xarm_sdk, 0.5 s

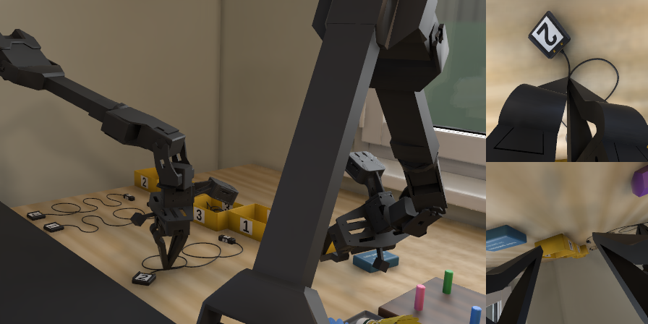R 487 -217 856, 10 76 -65, -99 15 3, 66. L 300 -10 814, 0 2 -100, 39 92 1, 0. Camera -180 -715 1190, 66 72 -23, 74 -67 3
right.set_servo_cartesian([487.2, -216.5, 856.0, 177.5, 49.5, -100.5])
right.set_gripper_position(850)
left.set_servo_cartesian([300.3, -9.9, 814.3, 179.2, -0.3, 156.7])
left.set_gripper_position(5)

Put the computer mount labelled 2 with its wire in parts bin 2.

right.set_servo_cartesian([487.2, -216.4, 855.9, 177.5, 49.5, -100.5])
left.set_servo_cartesian([324.3, -0.7, 831.0, 179.0, -1.1, 147.1])
left.set_gripper_position(0)
